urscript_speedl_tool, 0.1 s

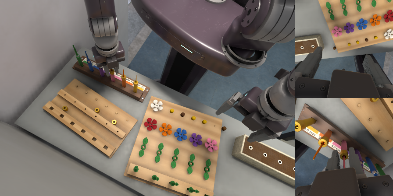R -81 547 359, 0 100 1, -93 1 -37, 24. L 286 417 127, 1 100 0, -71 1 70, 94. Base. Camera 663, 9 91 41, 99 -10 0

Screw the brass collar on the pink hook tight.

speedl(in_tool([-0.005, 0.007, 0.006, 0.00, 0.00, -0.43]), a=5) # right
rq_move(255) # right
speedl(in_tool([0.000, 0.000, 0.000, 0.00, 0.00, 0.00]), a=5) # left
rq_move(0) # left
set_base([0.000, 0.000, 0.00])
